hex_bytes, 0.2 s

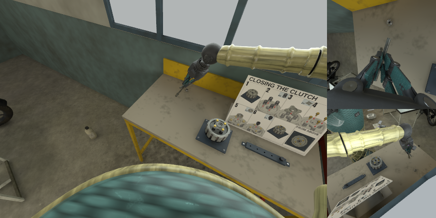R 140 528 633, -30 91 27, 62 40 -68, 8. Base. Camera 728, 0 77 63, 100 0 0

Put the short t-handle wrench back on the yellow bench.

82D69A96F89A78A66EFF2800800800
